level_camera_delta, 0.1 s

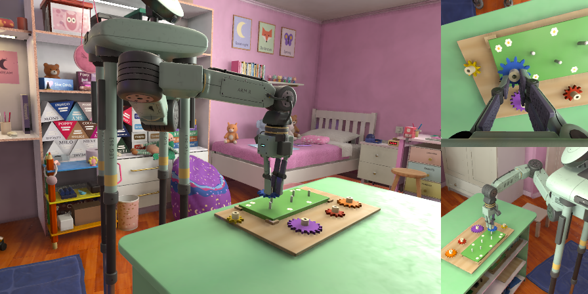R 155 248 807, 0 100 0, 88 1 48, 18. Base. Camera 1100, 1 17 99, 100 -4 0

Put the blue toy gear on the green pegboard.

R500507512501500500495 B500500500
